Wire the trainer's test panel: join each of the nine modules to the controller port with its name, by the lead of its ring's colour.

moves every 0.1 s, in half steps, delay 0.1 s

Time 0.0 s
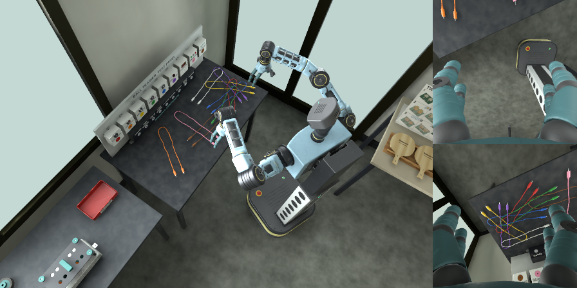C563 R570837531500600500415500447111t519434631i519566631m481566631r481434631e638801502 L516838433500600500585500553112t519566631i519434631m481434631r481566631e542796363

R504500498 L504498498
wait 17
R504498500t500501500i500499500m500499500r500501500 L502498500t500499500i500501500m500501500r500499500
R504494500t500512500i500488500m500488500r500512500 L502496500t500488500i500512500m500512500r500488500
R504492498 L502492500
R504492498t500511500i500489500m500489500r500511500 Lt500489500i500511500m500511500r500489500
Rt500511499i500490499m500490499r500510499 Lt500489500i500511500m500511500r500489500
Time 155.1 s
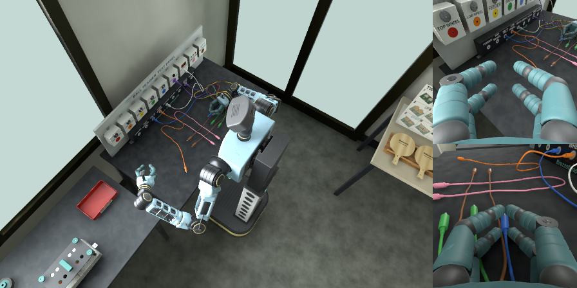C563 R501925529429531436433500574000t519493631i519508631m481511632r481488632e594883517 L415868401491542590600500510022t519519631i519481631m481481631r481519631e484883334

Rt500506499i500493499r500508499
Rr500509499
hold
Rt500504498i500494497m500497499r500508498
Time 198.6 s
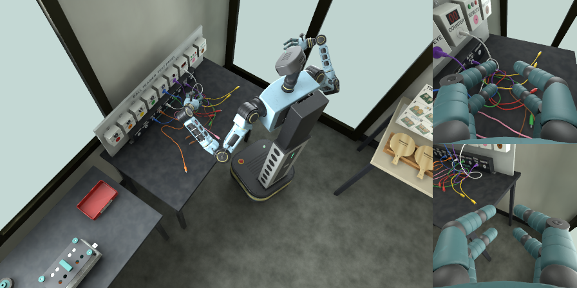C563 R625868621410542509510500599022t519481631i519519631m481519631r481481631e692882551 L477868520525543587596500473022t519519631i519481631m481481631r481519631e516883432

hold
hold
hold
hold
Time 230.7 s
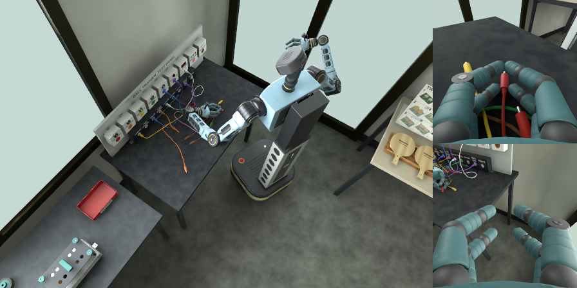C563 R627868620410542511512500599022t519481631i519519631m481519631r481481631e693882550 L512925533589531533534500406000t519507631i519492631m481486632r481513631e509889457

Lt500494499i500506499
Lt500497498m500504498r500497499
Lt500490495i500516492m500515494r500487495
Lt500482490i500527484m500526487r500475488
Lt500476485i500536474m500534479r500466479
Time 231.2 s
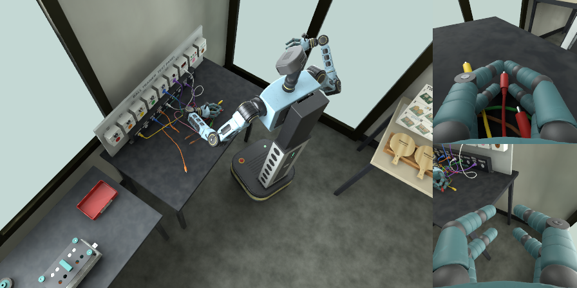C563 R627868620410542511512500599022t519481631i519519631m481519631r481481631e693882550 L512925533589531533534500406000t519505632i519493633m481487631r481512631e509889457

hold
L500500498
hold
hold
hold
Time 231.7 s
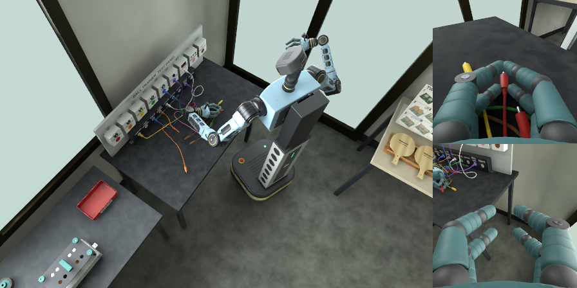C563 R627868621410542511512500599022t519481631i519519631m481519631r481481631e693882550 L512925533589531533534500406000t519503631i519494632m481489630r481511631e509889457

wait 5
Lt500480487i500532477m500530481r500470481
Lt500492494i500518488m500519491r500482491
Lt500507499i500499497m500502498r500498498
Lt500513500i500490499m500495500r500505500
Lt500511501i500489500m500494500r500506500
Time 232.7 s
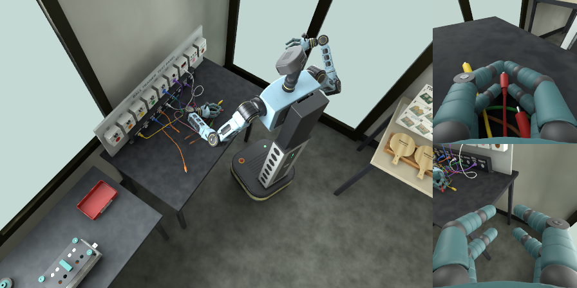C563 R627868620410542511512500599022t519481631i519519631m481519631r481481631e693882550 L512925533589531533534500406000t519506630i519494631m481488631r481512631e509889457

Li500491501m500495501r500506501
Lm500496501
Lm500497501r500504501
Lm500497501
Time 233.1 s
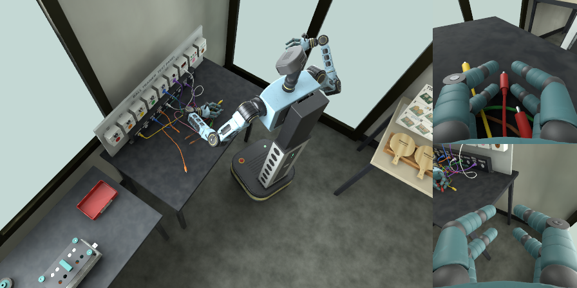C563 R627868620410542511512500599022t519481631i519519631m481519631r481481631e693882550 L512925533589531533534500406016t519516631i519484631m481484631r481517631e509889457

L498502498
L494502498
L492502495
L490502495r500501500
